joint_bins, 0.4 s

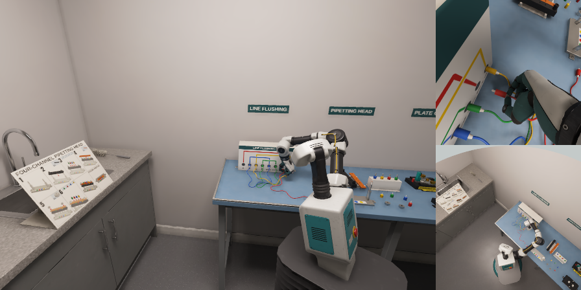R joints 1 129 96 -70 80 -11, 460 -452 40, 46 -5 -88, -81 -44 -40, 0, tips 17 37 107, 19 54 108, 6 44 67, -10 42 60, -21 40 54. Torso joints 135. Base. Camera -113 863 746, 62 -70 -34, -75 -66 0

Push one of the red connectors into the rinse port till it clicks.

124 129 121 126 126 120 1 128 128 128 128 128 128 128 128 128 128 128 128 128 128 128 128 128 128 128
